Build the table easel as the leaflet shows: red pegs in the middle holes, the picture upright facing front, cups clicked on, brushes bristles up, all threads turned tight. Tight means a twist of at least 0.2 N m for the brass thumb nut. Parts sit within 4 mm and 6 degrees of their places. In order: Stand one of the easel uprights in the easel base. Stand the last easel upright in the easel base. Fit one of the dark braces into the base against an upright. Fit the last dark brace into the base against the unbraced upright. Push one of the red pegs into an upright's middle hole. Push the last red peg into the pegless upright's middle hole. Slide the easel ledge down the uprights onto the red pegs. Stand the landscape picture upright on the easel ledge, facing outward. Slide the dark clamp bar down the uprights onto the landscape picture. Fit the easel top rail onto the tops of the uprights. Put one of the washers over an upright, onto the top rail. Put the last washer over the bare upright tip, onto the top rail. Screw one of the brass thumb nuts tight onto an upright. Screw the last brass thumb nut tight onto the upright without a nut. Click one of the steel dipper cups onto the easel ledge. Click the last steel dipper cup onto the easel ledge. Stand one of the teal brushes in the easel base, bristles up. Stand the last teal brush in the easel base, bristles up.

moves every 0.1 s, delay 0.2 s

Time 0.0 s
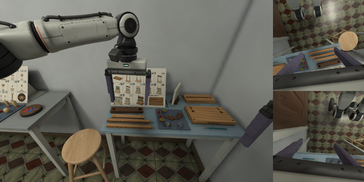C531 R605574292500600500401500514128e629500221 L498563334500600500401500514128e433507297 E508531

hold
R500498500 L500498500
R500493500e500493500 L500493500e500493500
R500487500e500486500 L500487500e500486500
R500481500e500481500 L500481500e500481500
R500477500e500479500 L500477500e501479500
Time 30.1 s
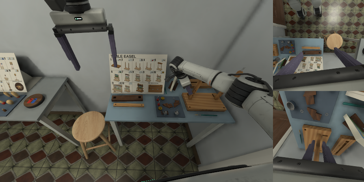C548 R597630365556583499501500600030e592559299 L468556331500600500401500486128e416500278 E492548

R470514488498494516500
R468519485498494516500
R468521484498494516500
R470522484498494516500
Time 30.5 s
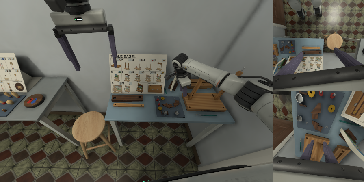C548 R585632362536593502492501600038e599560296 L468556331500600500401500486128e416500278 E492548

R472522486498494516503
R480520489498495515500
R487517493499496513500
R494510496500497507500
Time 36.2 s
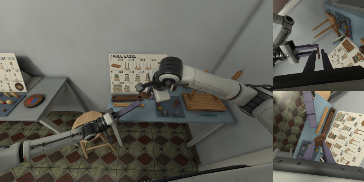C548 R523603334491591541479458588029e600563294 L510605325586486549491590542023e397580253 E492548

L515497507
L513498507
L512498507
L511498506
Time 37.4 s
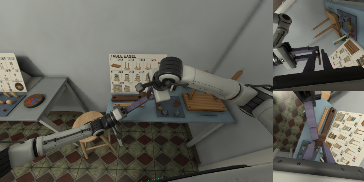C548 R523603334491591541479458588029e600563294 L519604329586486550491590542023e404583257 E492548

hold
hold
hold
R500500500500500500519
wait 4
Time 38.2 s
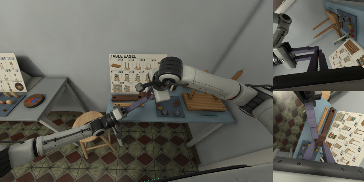C548 R523603334491591542479458588037e600563294 L519604330586486550491590542007e404583257 E492548

hold
R501494497
R502483492
R502475488e501484506 L495500494
R503472486499500500500e502474508 L486500485
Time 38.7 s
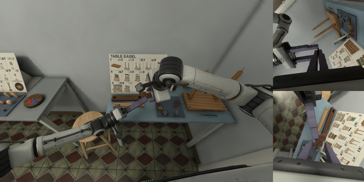C548 R523602334491591541479458588048e600562294 L519604329586486550491590542007e404583257 E492548

R504477477495500499500e504468508 L477500475
R505487464489500498500e504466507 L472500468
R506503457487500497500e503472504 L470500466500501499500
R505521458488500497500e503491500 L469499465
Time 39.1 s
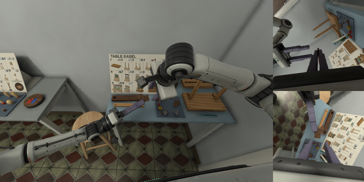C548 R524591326492592539478460589048e602552297 L513604323585486550490590542007e398582252 E492548

R505533463490500498500e502510496 L471500468
R504540467491500498500 L475500472
R504543471492500498500 L484499481
R503544474493500499500 L493500492
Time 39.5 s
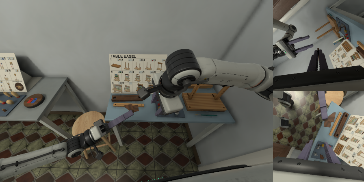C548 R527598309495597523477476594048e603548297 L499604308586486550491591541007e386576240 E492548

R502544476493500499500
R502545478493500499500
R502541481493500499500
R502534484492500499500
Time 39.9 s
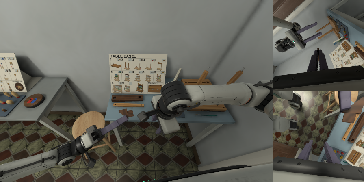C548 R528618296498599512477488597048e604558294 L495604303586486549491591542007e383573236 E492548

R501523489493500499500
R501510495
hold
hold
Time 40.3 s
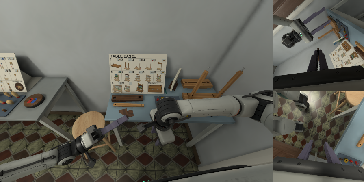C548 R529633289500600501477499597048e604565290 L495604303586486549491591542007e383573236 E492548

hold
B500500498
B502500492
B506500482
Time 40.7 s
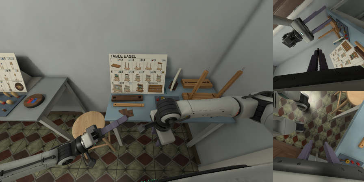C548 R529633289500600500477500597048e604565290 L495604303586486549491591542007e383573236 E492548

B509500473
L501500501 B511500464
B513499456
B515499449
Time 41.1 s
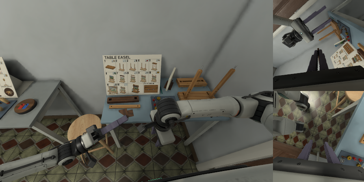C548 R529633289500600500477500597048e603565291 L495604303586485549491591542007e383573234 E492548

B518499442
B520499436
R501500500 B521499431
L501500500 B522499427
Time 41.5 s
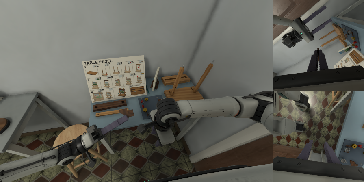C548 R529633289500600500477500597048e602565292 L495604304586485549491590542007e383574232 E492548

B523498424
B523498422
B524498421
B524498422
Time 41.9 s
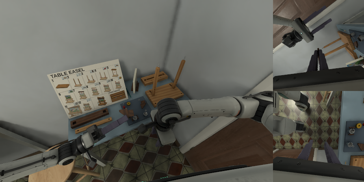C548 R529633289500600500477500597048e602565292 L495604303586485549492591542007e383574231 E492548

B523498423
B522499425
B522499428
B521499433
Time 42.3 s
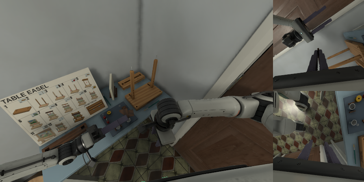C548 R529633289500600500477500597048e602565292 L495604303586485549492591542007e383574231 E492548

B519499439
B517499445
B514499451
B512499459
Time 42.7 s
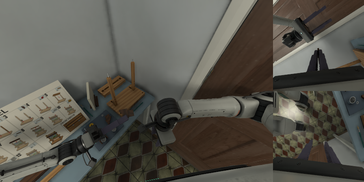C548 R529633289500600500477500597048e605565290 L495604303586485549492591542007e383574236 E492548

R499500500 L499500499 B510500468
B507500477
B504500485
B502500493
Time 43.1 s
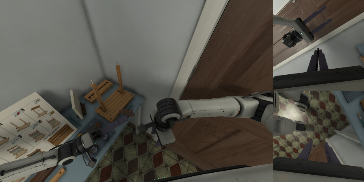C548 R529633289500600500477500597048e604565290 L495604303586486549491591542007e383574234 E492548

R500500500 B506500490
L499500500 B516500475
L500500502 B526499458
B533498446
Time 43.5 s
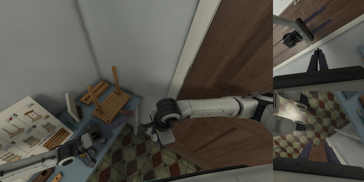C548 R529633290500600501477499597048e604565291 L495604304586485549491590542007e383574235 E492548

B537498439
R501500500 L501500500 B538498438
B534498444
B528499455
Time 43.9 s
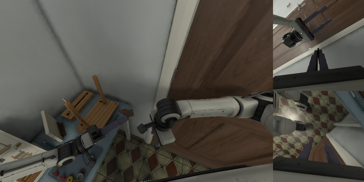C548 R529633289500600500477500597048e603565291 L495603303586485549491590542007e383574231 E492548

B518499469
L499500498 B507500486
R499500499
hold
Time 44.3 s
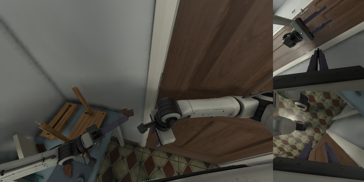C548 R529633289500600500477500597048e604565290 L495604303586486549492591541007e383573235 E492548

hold
L500500501
hold
hold
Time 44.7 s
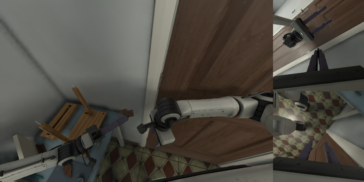C548 R529634289500600500477500597048e604565290 L495604303586486549491591541007e383574236 E492548

L500483499
L499465498
L497455494
L495451491
L491452489501501500500
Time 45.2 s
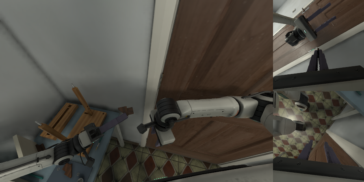C548 R529634289500600500477500597048e604565290 L495596303586486549491591541007e380570234 E492548

L488457488502503502500
L488469488505506506500
L489481490507509510500
L487489492508511512500
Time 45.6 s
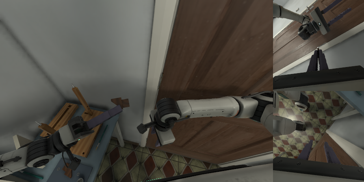C548 R529634289500600500477500597048e604565290 L491575298587487548490590543007e373558227 E492548

L485493493508511512500
L483498495508511512500
L481502496508511513500
L479506498507511513500
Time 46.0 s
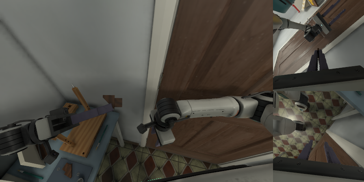C548 R529634289500600500477500597048e604565290 L485569294594498534482582555007e369544224 E492548

L477509500507511513500
L476513502508511513500
L475516504508511513500
L473519506508511512500
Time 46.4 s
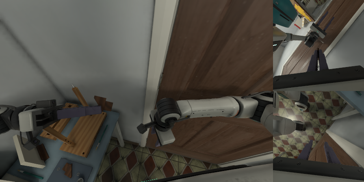C548 R529633289500600500477500597048e604565290 L475571293597514518477570568007e369538223 E492548

L472522509508510512500
L472524511508510513500
L471527512508510513500
L471529514508510513500e505497523
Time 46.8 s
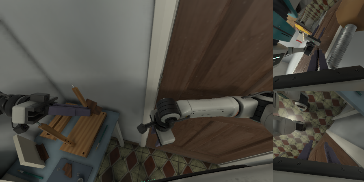C548 R529633289500600500477500597048e604565290 L463580296595531505477556579007e369537227 E492548

L470531516508511513500
L470533518508511514500
L471535519508510513500
L471535520508510513500
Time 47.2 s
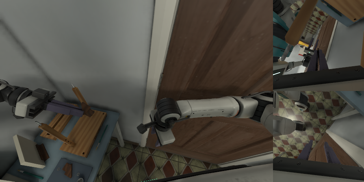C548 R529634289500600500477500597048e604565290 L450592303587549495482542589007e372537237 E492548

L472536520508510513500
L474536521508510514500
L475536522508510514500
L476534522508510513500
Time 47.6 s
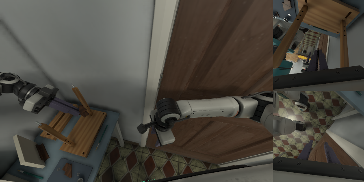C548 R529634289500600500477500597048e604565290 L437608311575565489490528596007e377539249 E492548

L478533521509510513500
L480532520509510513500
L483529519509510513500
L486526517509510514500
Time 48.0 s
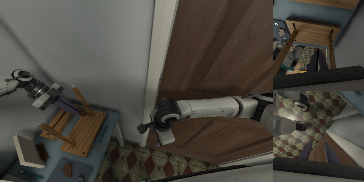C548 R529634289500600500477500597048e604565290 L426623321558580487502515599007e384542260 E492548

L488523515508510513500
L492518512507509512500
L495513509506508510500
L498506505504504505500
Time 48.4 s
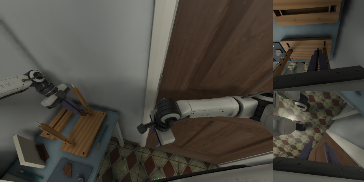C548 R529634289500600500477500597048e604565290 L420634328542590489514505599007e389544266 E492548

L499502501502501501500
L499500500
L500499500500500500500e501495502
Le501496502
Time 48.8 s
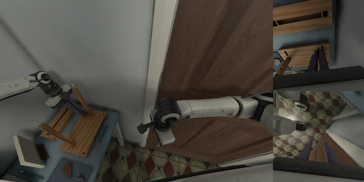C548 R529634289500600500477500597048e604565290 L418639331530595493523500597007e390543268 E492548

hold
L500501501
L502501508
L504503514500500501500
